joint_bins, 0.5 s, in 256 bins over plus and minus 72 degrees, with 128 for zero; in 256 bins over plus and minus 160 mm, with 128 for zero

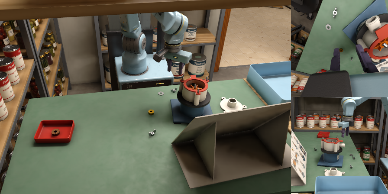R joints 30 23 57 102 -44 79 -129, 497 95 162, 1 -1 -100, 64 77 0, 38. Torso joints 422. Base. Camera 1390 -173 721, -78 14 -61, 17 98 1

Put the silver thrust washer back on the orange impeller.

138 130 128 162 129 89 145 135 128 128 128 128
